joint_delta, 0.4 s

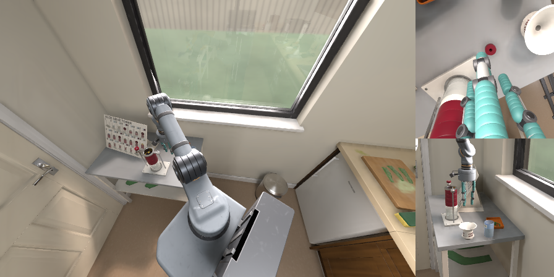R joints 26 -4 62 88 -9 35 17, 584 -228 160, -1 0 -100, -76 -65 0, 42. Torso joints 937. Base. Camera -13 106 989, 40 -53 -75, -80 -60 0

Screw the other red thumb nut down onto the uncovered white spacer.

R541445615497536367172500 B500500500
